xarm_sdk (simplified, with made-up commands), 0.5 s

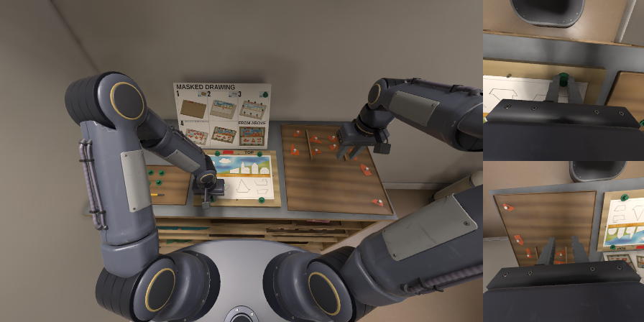R 401 -328 272, 0 0 -100, 0 100 0, 30. L 360 118 35, 0 0 -100, 2 100 0, 14. Base. Head 0 56. Camera 44 -1 769, 56 0 -83, 0 -100 0
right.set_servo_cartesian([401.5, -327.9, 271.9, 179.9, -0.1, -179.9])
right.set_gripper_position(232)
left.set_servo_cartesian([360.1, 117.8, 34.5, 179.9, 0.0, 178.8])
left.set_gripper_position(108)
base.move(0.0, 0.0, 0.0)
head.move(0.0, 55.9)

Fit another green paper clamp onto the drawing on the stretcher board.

right.set_servo_cartesian([401.4, -328.0, 272.0, 179.9, -0.1, -179.9])
left.set_servo_cartesian([359.7, 117.9, 45.5, 180.0, 0.0, 178.9])
left.set_gripper_position(224)
base.move(-0.1, 0.2, 0.0)
head.move(0.1, 55.9)
